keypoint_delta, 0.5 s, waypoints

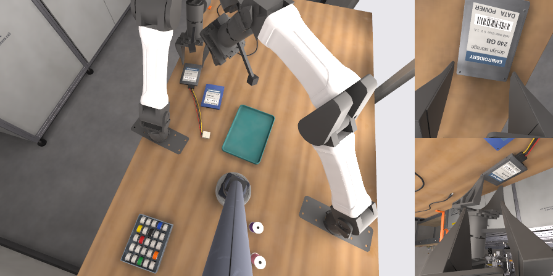R 45 478 470, -37 80 47, -72 7 -69, 44. L -57 598 567, -4 98 -21, -98 -1 17, 75. Camera 621, 0 92 39, 100 0 0

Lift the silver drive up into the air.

R500500500503500503497501497 L500509499500500500500500500
